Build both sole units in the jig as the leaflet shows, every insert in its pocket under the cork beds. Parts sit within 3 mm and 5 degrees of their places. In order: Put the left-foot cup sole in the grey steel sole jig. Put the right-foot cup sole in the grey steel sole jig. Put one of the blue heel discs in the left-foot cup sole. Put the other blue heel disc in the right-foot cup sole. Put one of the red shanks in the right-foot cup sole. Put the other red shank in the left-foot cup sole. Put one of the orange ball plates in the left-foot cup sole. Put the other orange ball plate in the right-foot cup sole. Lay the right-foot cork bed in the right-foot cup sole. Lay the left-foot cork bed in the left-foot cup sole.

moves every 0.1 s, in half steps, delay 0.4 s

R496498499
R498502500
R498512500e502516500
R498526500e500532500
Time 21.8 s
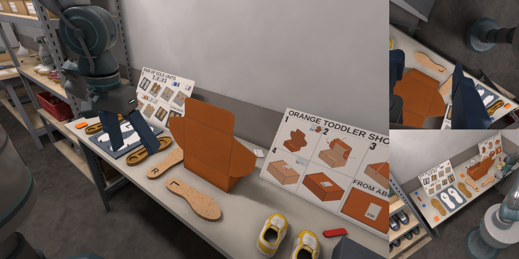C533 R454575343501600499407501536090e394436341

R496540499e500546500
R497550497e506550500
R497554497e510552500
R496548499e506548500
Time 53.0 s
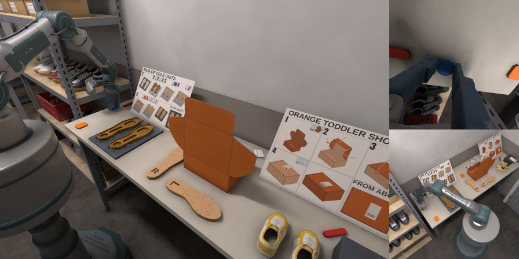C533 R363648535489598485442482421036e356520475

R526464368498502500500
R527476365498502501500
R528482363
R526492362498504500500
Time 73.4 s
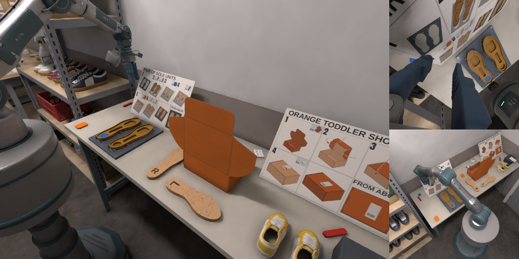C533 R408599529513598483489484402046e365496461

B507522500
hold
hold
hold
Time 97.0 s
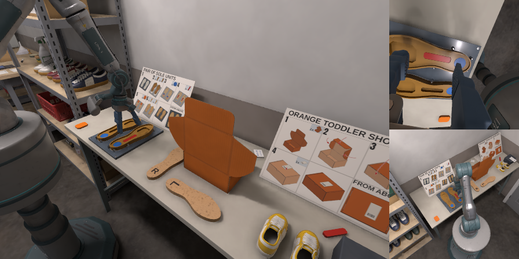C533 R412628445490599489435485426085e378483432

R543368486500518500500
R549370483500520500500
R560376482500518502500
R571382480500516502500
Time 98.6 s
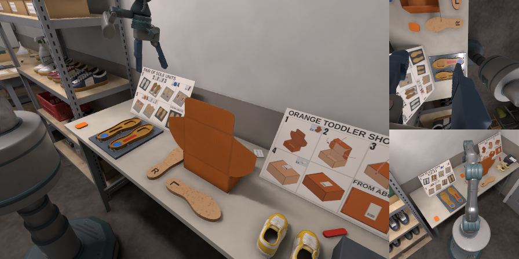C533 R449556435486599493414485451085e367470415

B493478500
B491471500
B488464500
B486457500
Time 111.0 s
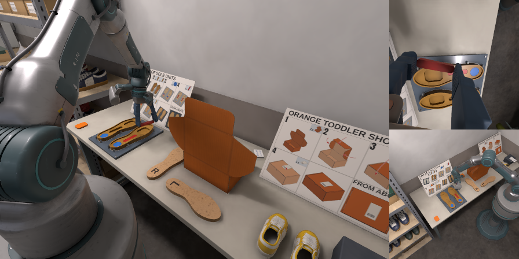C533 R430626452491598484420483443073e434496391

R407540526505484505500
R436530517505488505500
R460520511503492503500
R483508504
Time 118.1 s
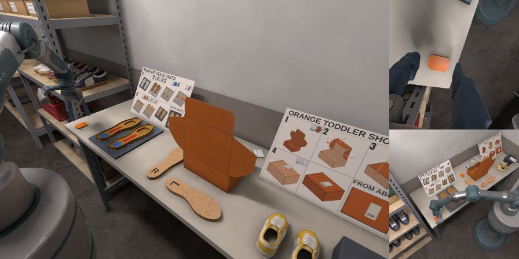C533 R333638482492599490437487424069e362524408

hold
R501496496
hold
hold
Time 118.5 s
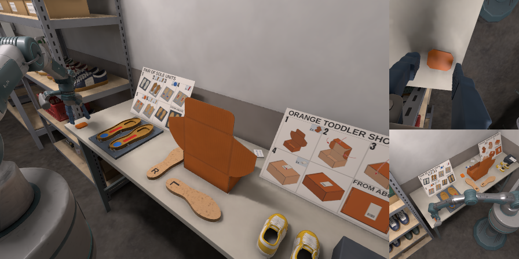C533 R330644485492599490436487424069e359535410

hold
hold
hold
R503508497
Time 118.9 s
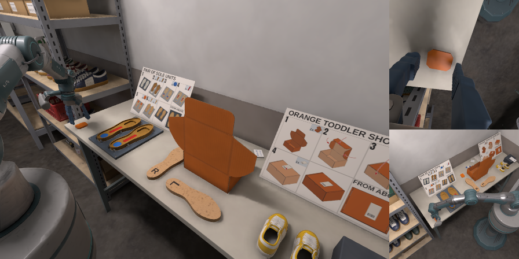C533 R330644484492599490436487424069e359534410

R503516495500498500500
R503520495
R503514497
R503512497
R500510498
R500508498
R500506498
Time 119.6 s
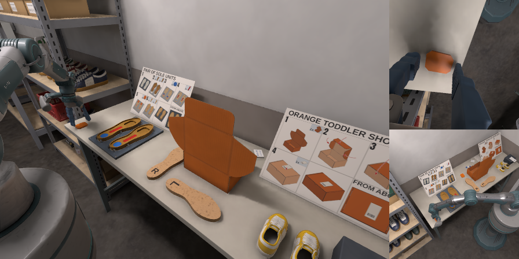C533 R331648484492599490437487423069e359536410

R504502499
R506498501
hold
hold
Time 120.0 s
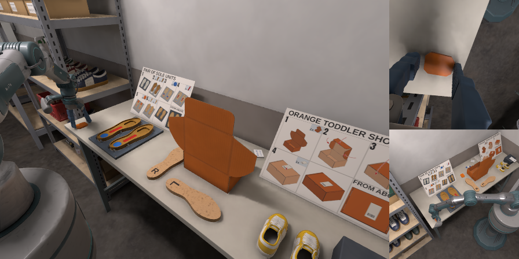C533 R331650484492599490437487423069e359539411

R501498496
R501498496500500502483
hold
R503496497500500500500
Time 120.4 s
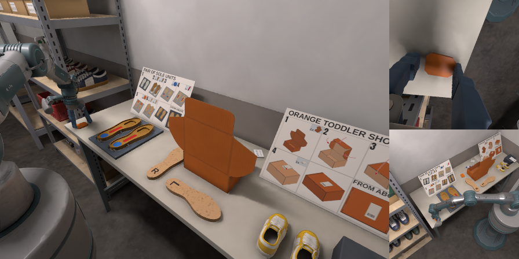C533 R331651485492599490437487423069e360540411

hold
R500496498
hold
hold
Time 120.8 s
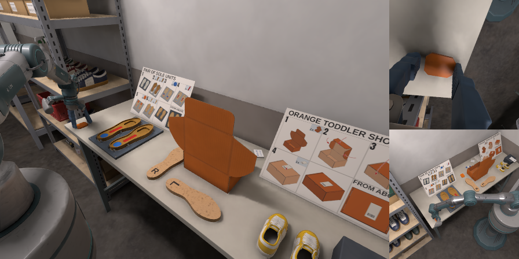C533 R331651485491599490437486424061e360540411

R501496496500500500490
hold
hold
hold
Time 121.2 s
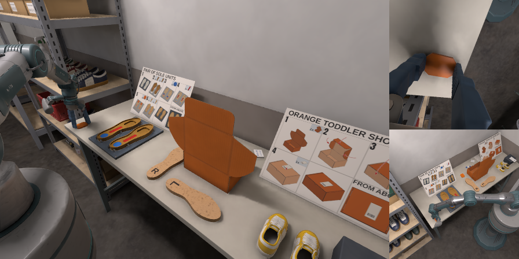C533 R331651485492599490437487423058e360540411

hold
R501484496
R505468497
R517448496
R538438495
R571438495
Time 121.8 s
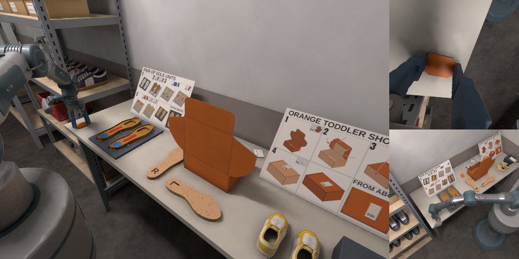C533 R331651485492599490437487424058e360540411

R603444492
R626456492
R636466492
R640480491
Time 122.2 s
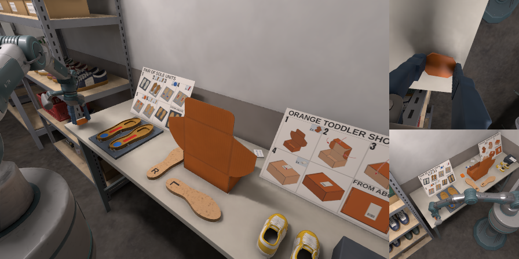C533 R333645485492599490437487423058e362532410

R642488492
R642496492
R638506493
R623516493
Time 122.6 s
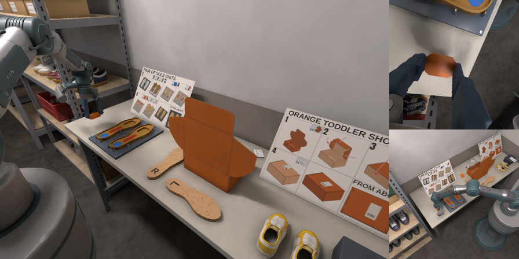C533 R354635484491599490437487423058e375520409

R602526494
R567530494
R536528495
R513516497
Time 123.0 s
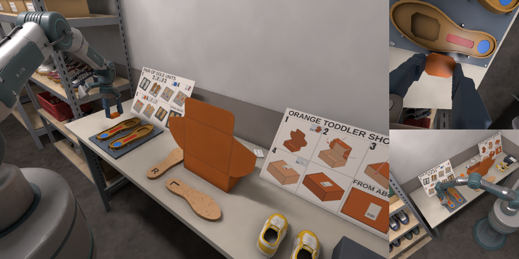C533 R386634484491599489437486423058e390518409

hold
R500496498502500500500
hold
hold
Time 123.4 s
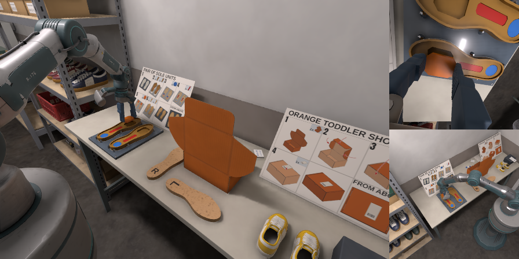C533 R402640483491599489437486423058e398523410

hold
hold
hold
R504506499
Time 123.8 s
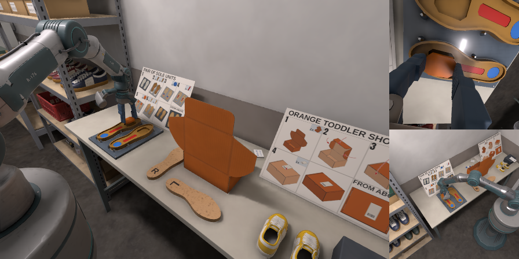C533 R402641483492599490437487423058e398523410

R507516498
R507518498
R503512497
R500506498
R500506498
R500504498
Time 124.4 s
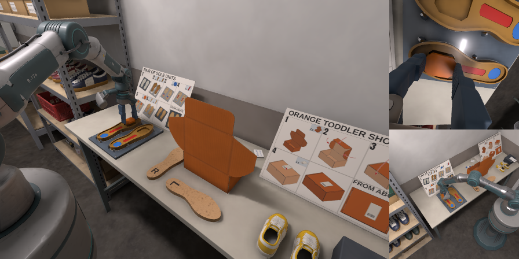C533 R403643483492599490437487423058e399525411

R501504496
hold
R501502496500500500510
R500502498498500500508
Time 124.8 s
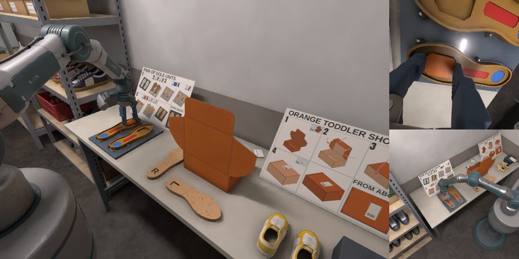C533 R403645483492599490437487423058e399527411

hold
hold
hold
R499498496
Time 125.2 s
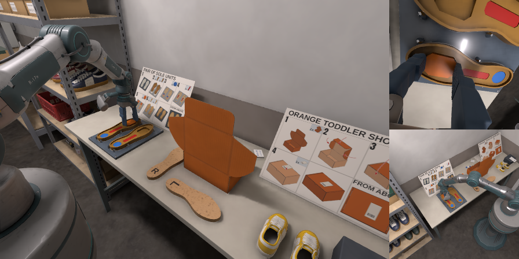C533 R403646483492599490437487423059e399526411

hold
R500496494500500502500
R499496496
hold
hold
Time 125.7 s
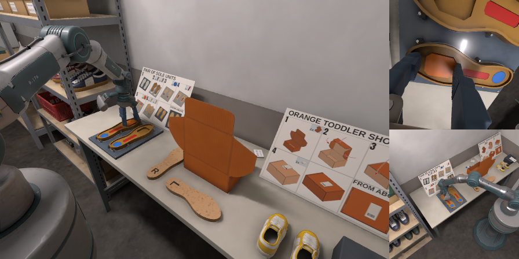C533 R403646483492599490437487423067e399527411

R501484496
R502474500502500499500
R512476526510500494500
R520490550515500487500
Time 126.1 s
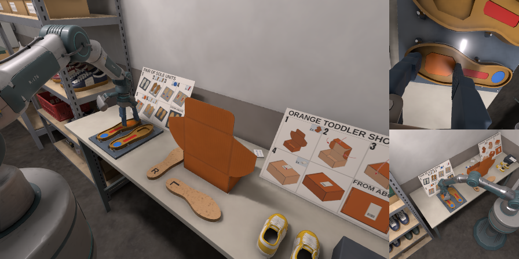C533 R403646483492599490437487423066e399526411

R524498560516500485500
R519498550515500487500
R513500530511500490500
R506506508
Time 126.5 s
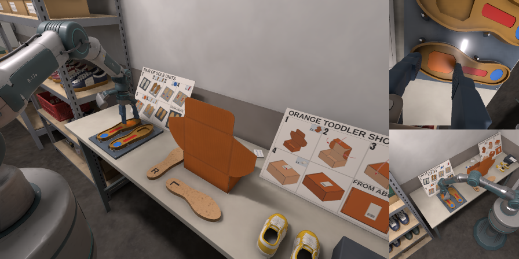C533 R403642485493599492437490423066e399524411

R502508499
R501508494
R501506494
R502506492
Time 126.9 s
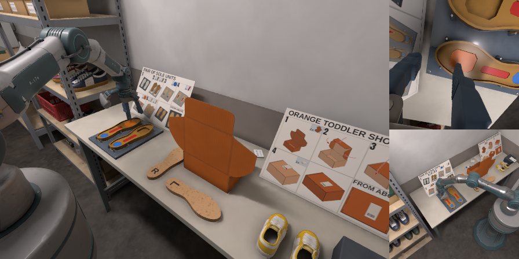C533 R407642495501600501437502423066e398528412

R501504494
R503504495
R503502495
hold
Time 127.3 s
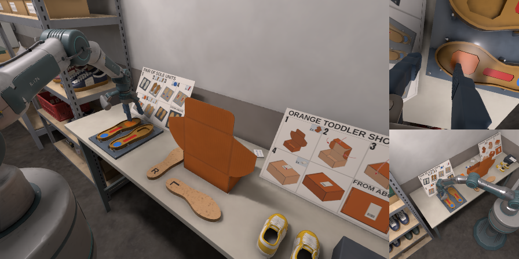C533 R407645495502600502437503423066e397530412

R501494494
R501488496
R501476496
R501472496
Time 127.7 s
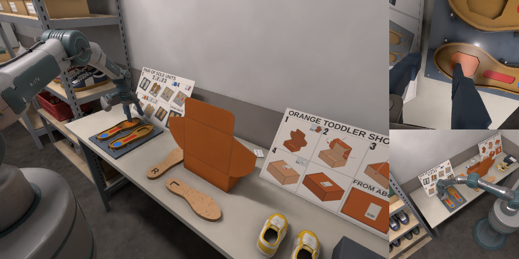C533 R407646495502600502437503423066e398530412

R501478496
R501490496
R500494498
hold
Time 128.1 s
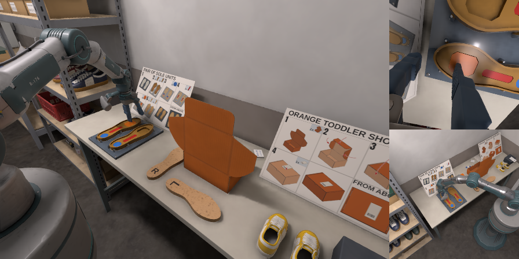C533 R408644494502600502437503423066e398528412

hold
hold
R516476483500500502503
R537454466500502502500
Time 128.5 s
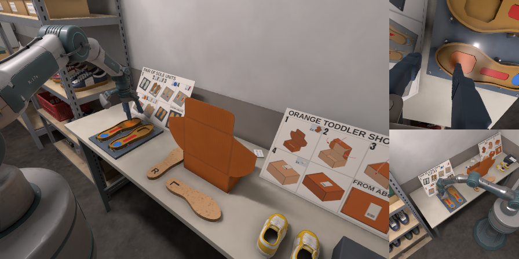C533 R408642494502600502437503423066e398527411

R567446445500504502500
R586458427497506503500
R604470414495508505500
R612478412495508505500
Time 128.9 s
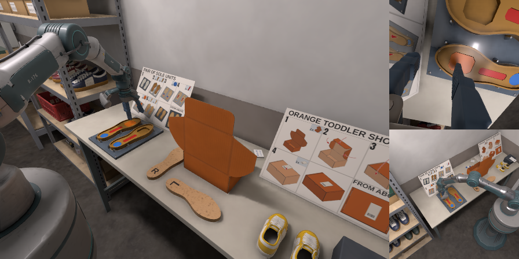C533 R409639493502600502437503423069e398525411

R615486409493510504500
R617492411493510504500
R618498414493510504500
R620504416495510505500
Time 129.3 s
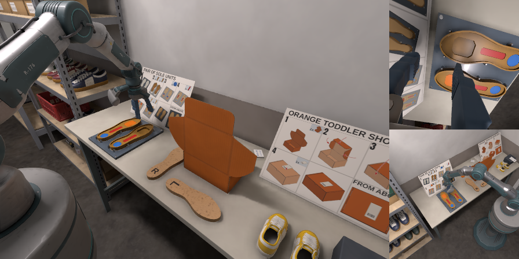C533 R425632481500600501434501425069e408511404

R621508421495510505500
R622512423495510505500
R626522432495510505500
R625530444495510505500
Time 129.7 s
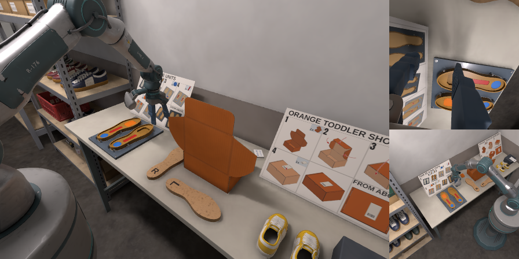C533 R452631461496600497428495430069e422506396

R611540466495508503500
R592542488
R560538507498502500500
R534526514
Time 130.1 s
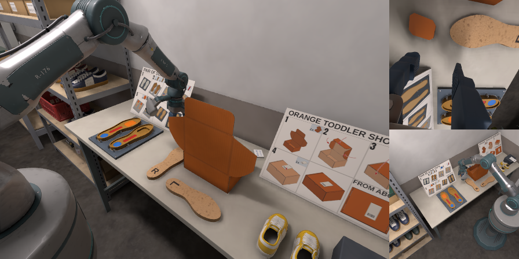C533 R478635447491599494424489436069e438509390

R509514513
hold
hold
R498496500
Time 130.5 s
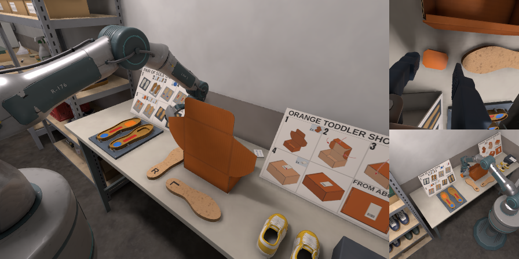C533 R495643445488599492422486439069e450525389

hold
hold
hold
hold
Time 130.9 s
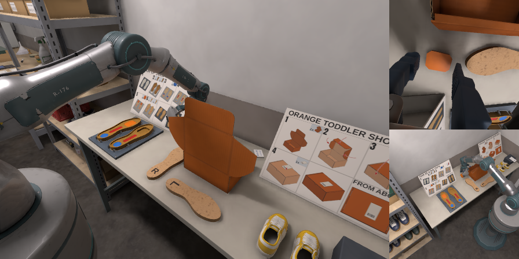C533 R495644446489599492422486439069e451528389

hold
hold
hold
R494498499
R494498500
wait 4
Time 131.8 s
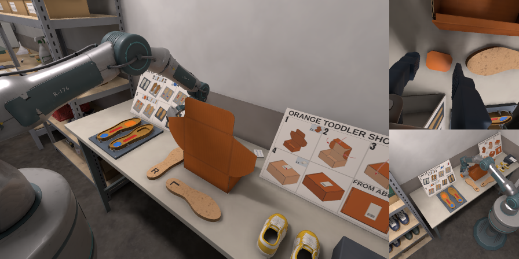C533 R496644447489599492422487439069e451528390

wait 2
R499506498
R500516498
R500520498
R500516500
R498512500500498498500
R499510498
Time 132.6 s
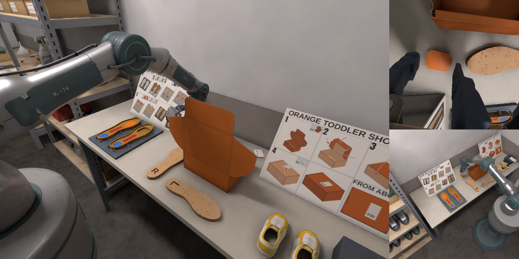C533 R495645447489599492422487439069e450529390

R496506499
R498506500
R500504502
R502500500
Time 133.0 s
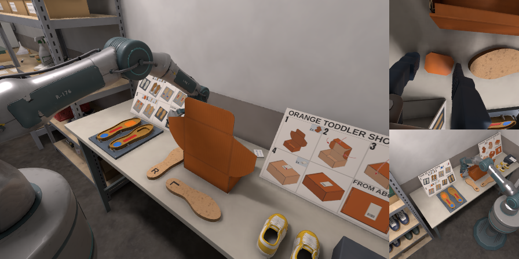C533 R496649447489599492422486439069e451532390

R500498500
hold
hold
R498496500500500500482
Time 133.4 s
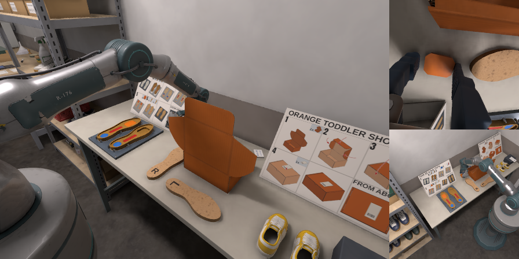C533 R496651447490599492423487438069e451534391

hold
hold
hold
hold
